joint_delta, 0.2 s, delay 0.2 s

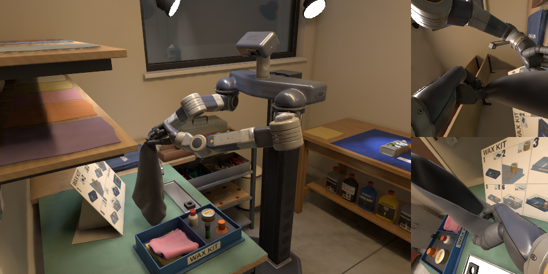R joints -22 95 128 86 -47 -91 -54, 544 -102 972, -14 87 -47, 98 6 -17, 30, tips 15 24 124, 23 69 125, 6 70 125, -10 40 66, -21 39 59. L joints 38 98 -105 92 57 24 -19, 581 -39 1165, 79 -55 -28, 40 80 -45, 0, tips 16 -40 126, 24 -52 126, 7 -48 126, -10 -43 56, -22 -41 51. Torso joints 600. Base. Camera 955 988 1576, -49 -80 -35, -85 53 -3

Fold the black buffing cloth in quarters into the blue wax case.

R515458497471525493495501t500500500i500499500m500500500r499500500l500500500 L500498499500499500498500t501481493i498509497m498509495r500500500l500500500 T501 B500500500
